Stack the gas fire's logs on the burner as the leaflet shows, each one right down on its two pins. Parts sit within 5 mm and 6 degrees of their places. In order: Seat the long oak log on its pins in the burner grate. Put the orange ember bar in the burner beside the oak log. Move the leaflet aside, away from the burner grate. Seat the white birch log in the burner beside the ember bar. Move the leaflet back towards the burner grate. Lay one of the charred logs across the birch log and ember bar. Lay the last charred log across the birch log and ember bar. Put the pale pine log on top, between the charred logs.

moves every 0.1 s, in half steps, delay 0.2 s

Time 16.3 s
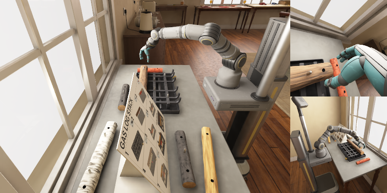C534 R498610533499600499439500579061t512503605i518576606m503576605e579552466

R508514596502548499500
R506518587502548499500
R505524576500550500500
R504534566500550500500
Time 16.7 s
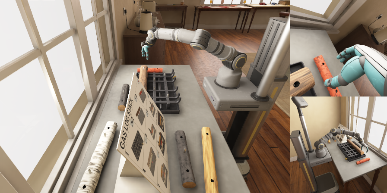C534 R500611551500600499463501593061t512503605i518576606m503576605e571561474

R504552553500546500500
R504568540502540499500
R503568526502528499500
R501556514
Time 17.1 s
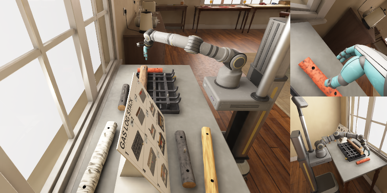C534 R500619562500600499493501600061t512503605i518576606m503576605e566573486

R499532506
hold
R500504500
hold
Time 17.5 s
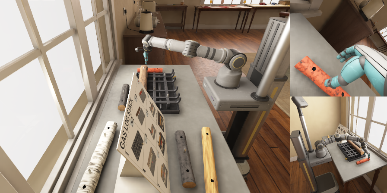C534 R500626564500600500500500600061t512503605i518576606m503576605e564577488

hold
hold
hold
R516514495
R531530491500502503500t500502500i500498500m500497500
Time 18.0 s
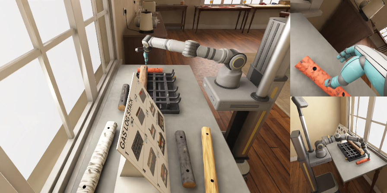C534 R501627564500600500500500600061t512503605i518576606m503576605e564577488

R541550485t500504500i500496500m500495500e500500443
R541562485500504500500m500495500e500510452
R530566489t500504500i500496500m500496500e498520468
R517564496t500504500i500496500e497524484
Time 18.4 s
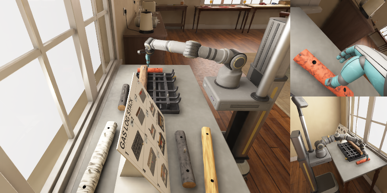C534 R506633562499600500501500600054t513506605i518573606m503572605e564577481

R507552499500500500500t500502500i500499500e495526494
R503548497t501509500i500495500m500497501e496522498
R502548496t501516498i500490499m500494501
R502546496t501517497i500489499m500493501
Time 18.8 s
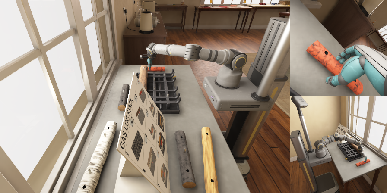C534 R508638562499600503501497600047t513510605i518570605m504569603e564580478

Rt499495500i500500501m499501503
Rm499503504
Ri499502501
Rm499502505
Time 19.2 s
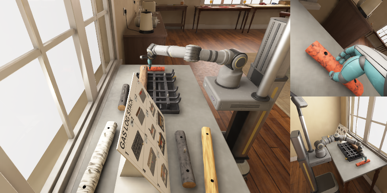C534 R508638562498600505501495600037t513519604i518568605m504567602e564580478

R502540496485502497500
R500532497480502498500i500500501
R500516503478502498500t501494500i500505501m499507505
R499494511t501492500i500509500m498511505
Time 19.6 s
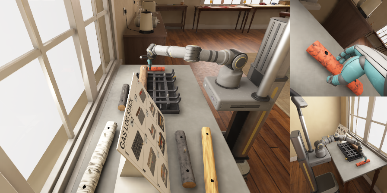C534 R508638562499600505501495600046t512511605i517569605m504569603e564581477

R497476525483500498500i500510500m498512505
R495462542490498498500m499513504
R494460546493498498500i500500499m500505500
R495474535i500497500m501497498
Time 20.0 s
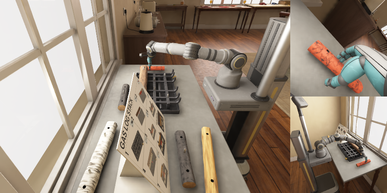C534 R507635565500600496501504600064t513503605i518579606m502580608e564578484

R496494521m501495497
hold
Rm500498499
hold
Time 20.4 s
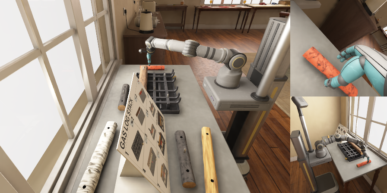C534 R507632569501600495500505600062t513502605i518576606m503577606e565578490

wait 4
R500502500
hold
hold
R516510510494498502500
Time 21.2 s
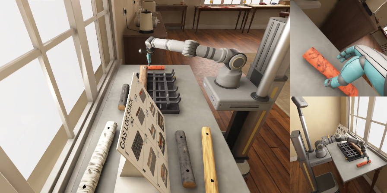C534 R507633569501600495500505600061t513502605i517576606m503576605e565578490

R531518519488498502500t500503500i500498500m500497500
R537530524481500502500t500504500i500496500m500496500
R532538518476500502500t500501500i501500500m501500500
R520540509478500502500t500506500i500497500m500498500
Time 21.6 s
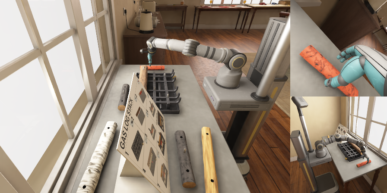C534 R509634571500600491500509600059t513504605i517575606m503575605e565577491

R511538501484500500500t500502500i500499500
R503530497t500506500i500497500
R500522497t499499500i500499500
R500512497
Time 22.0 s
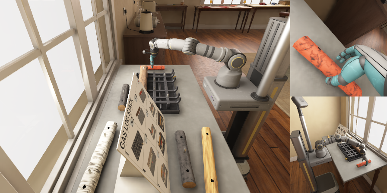C534 R513641572500598480500520598052t513508605i518572606m503572605e566577496

hold
Rt500499500
hold
hold
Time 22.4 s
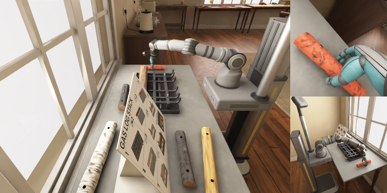C534 R513643571500598479500521598053t513507605i518572606m503572605e565578496

Rt500504500i500496500m500495500
R501496502
R501492502503500500500t500504500i500496500m500495500
R506486501508500501500t500504500i500495500m500495500
R521484501521500501500t500504500i500495500m500494500
R540486501531500501500t500504500i500495500m500495500
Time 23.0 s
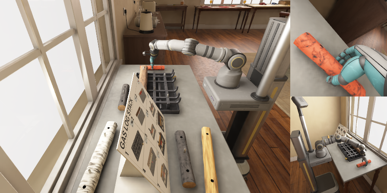C534 R513643572500598480500520598045t513510605i518568606m503568606e565577496

R558492502541500500500t500504500i500494500m500494500e497492404
R567498503546500499500t500499500i500494500m500494500e499506400
R567502503548500500500i500494500m500494500e502520401
R560506501548500500500i500494500m500500499e503538408
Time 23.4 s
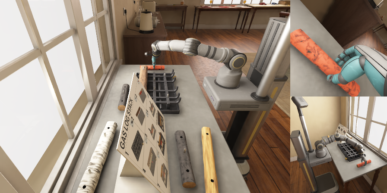C534 R518641572499600494500506600035t513514605i518562606m503561606e565575486

R548510500547500498500i500494500
R534512498543500499500t500505499i500497499m500498499
R519512498536500500500t500511499i500495498m500495500
R509510498524500501500t500508499m500496500
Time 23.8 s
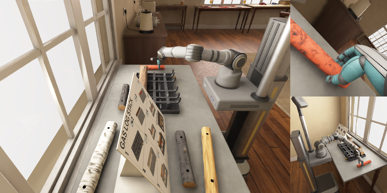C534 R528641573499598521500479598035t513511605i518556606m503558605e565579471

R503508500t499500500i500500501m500500499
Rt499495500i500502501m500502499
Rt499494501i500503501m500503500
Rt499494500i500503500m500503500
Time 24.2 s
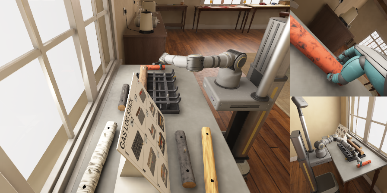C534 R530642573499593537499463593029t514515604i518554605m503557605e566589463

Rt500495500i500503500m500503500
Rt500492500i500507500m500508500
Rt500487499i500515499m500512500
Rt499486499
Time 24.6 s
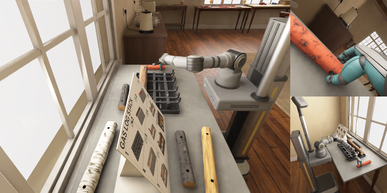C534 R530643574499593537500463593037t513510605i518558606m503561605e566589463

Rt499486499
R499504498499500498500t499486499i500504500m500503501
R497506500486502498500t499486498i500503500m500503500
R493506501473502499500t499486497
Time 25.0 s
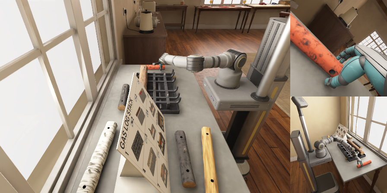C534 R530642574499593537500463593056t513504605i518572605m503572605e566589463

R491506502460500499500
R488506502456500500500t500490498
R490504503454498501500t500498499
R491502505457500501500t501508501
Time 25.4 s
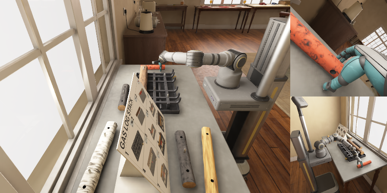C534 R530643573500597526500474597069t512494603i518575605m503575605e565582468

R493500503470500501500t501512502
Rt500511501
Rt500507501
hold
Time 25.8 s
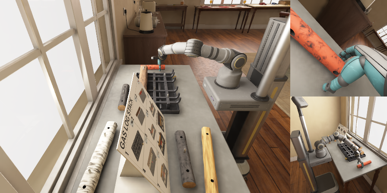C534 R528644573500600502500498600066t513497604i518575605m503575605e566573480

hold
R484494505500498500500
R463488509499496498500t500503500i500496500m500497500
R440486512t500504500i500494500m500495500
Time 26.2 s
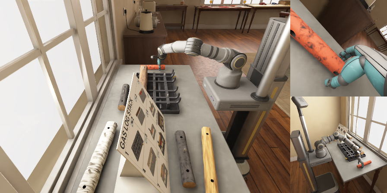C534 R528644573500600500500500600059t513503605i518575605m503575605e566572481

R431488510t500504500
R440492505t500504500m500496500
R456496502t500504500i500497500m500499500
Rt500501500i500499500m500499500
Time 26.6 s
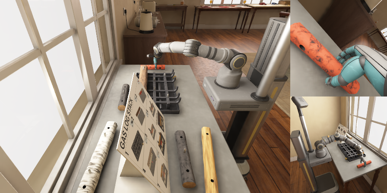C534 R519642574501600500498500600051t513507605i518570605m503571605e565575485

R490500500t500503500i500497500m500498500
Rt500501500i500501500m500499500
hold
hold
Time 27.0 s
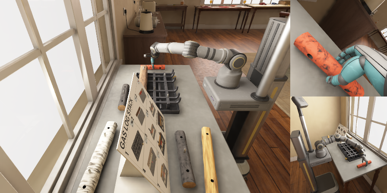C534 R515642574501600500498500600045t513510605i518567605m503569605e564578487

Rt500505500i500495500m500495500
hold
Ri500495500m500495500
Rt500504500i500495500m500495500
Rt500504500i500495500m500495500
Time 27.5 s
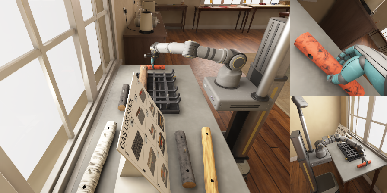C534 R514642574500600500498500600038t513514605i518564605m503564605e564578487

Rt500499500i500495500m500495500
Ri500495500m500495500
Rt500504499i500499500m501500500
Rt500513498i500497499m500500499
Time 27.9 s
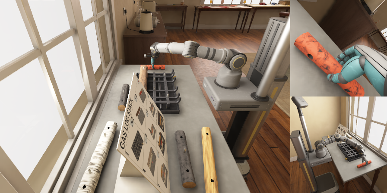C534 R515642574500600500498500600033t513514605i518559605m503559605e564578487

Rt501519496i499494498m500498499
R501492502t501518496i499491497m500495498
R506480501501498502500i499489497m500493498
R515470503501496502500
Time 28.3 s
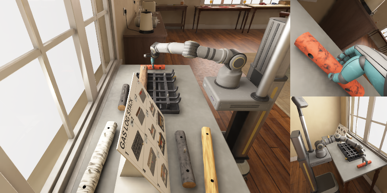C534 R514642574500600500498500600030t513518604i518560605m503560605e564578487

R528468503501494502500
R542472505501490502500
R551476505506490501500e513460472
R558484505510488500500
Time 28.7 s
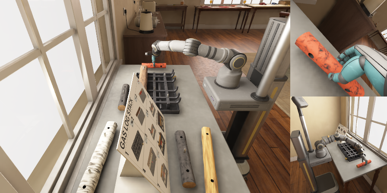C534 R517638575500600500496500600029t513518604i517559605m503560605e565575486

R562490504514488502500
R568496504516488500500
R571498505517488502500
R572500503517488502500
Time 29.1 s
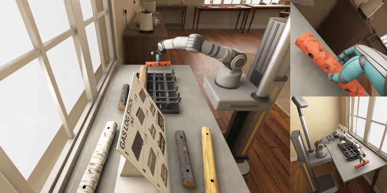C534 R527635576499600506489494599029t513518604i517559605m503560605e567568482

R572500503520488502500
R572502503521490504500
R572502503527490504500
R575506504528490506500
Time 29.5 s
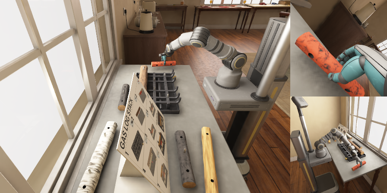C534 R538635577496599516482484597029t513518604i517559605m503559605e572559479

R575510504529488505500
R571514502528488506500
R567516503529488507500
R560518501529488510500
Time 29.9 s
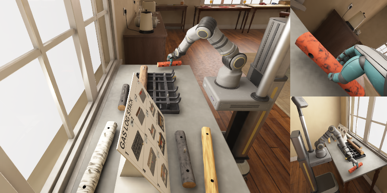C534 R551636578492595531477468592029t513518604i517559605m503559605e579548484

R551520500529488510500
R540520499528490509500
R529518497528494509500
R517516496523496507500
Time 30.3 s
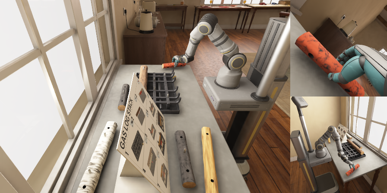C534 R561640579484587547473451583029t513518604i517559605m503559605e582546493

R509512498515498506500
R503508500t500508499i500495499m500497499
Rt500501500i500500501m500499500
R498502501t500499500i500501500m500501500
